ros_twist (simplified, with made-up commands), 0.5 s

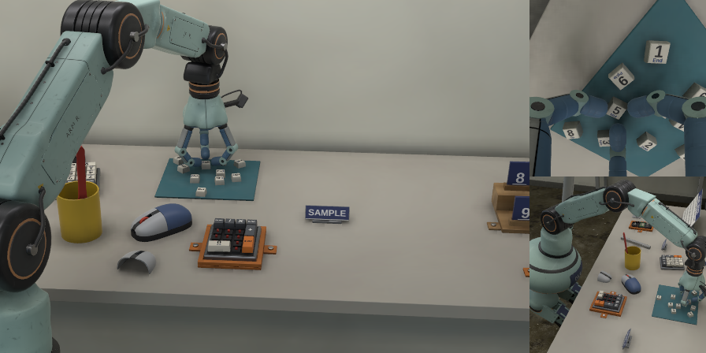R 592 -175 815, -1 0 -100, -97 -23 1, 24, tips 0 -20 132, 17 10 133, -17 10 132. Base. Camera -994 -470 1592, 89 10 -45, 11 -99 0

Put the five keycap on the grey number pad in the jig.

twist: {linear: {x: -0.002, y: -0.001, z: -0.009}, angular: {x: 0.00, y: 0.00, z: 0.00}}
gripper: {position: 0.024}
thumb: {thumb_x: 0.000, thumb_y: 0.000, thumb_z: 0.000}
index: {index_x: 0.000, index_y: 0.000, index_z: 0.000}
middle: {middle_x: 0.000, middle_y: 0.000, middle_z: 0.000}
cmd_vel: {linear: {x: 0.000, y: 0.000}, angular: {z: 0.000}}
